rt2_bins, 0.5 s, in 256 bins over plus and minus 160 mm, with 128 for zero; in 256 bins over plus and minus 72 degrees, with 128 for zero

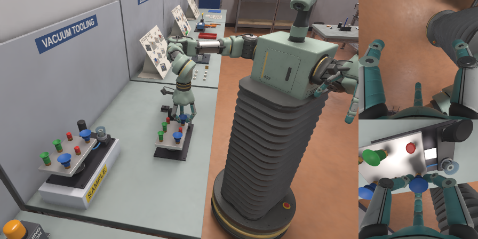R 510 -149 125, 0 0 -100, -100 -2 0, 23, tips 0 -19 146, 17 10 146, -17 10 146. L 268 326 345, 0 0 -100, 0 -100 0, 142, tips 0 82 147, 71 -41 147, -71 -41 147. Base. Camera 1018 503 700, -49 -66 -57, -80 60 1

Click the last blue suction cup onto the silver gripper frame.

0 128 128 121 128 128 128 242 128 138 121 117 121 117 139 121 118 128 128 128 128 128 128 0 128 128 128 128 128 128 128 128 128 128 128 128
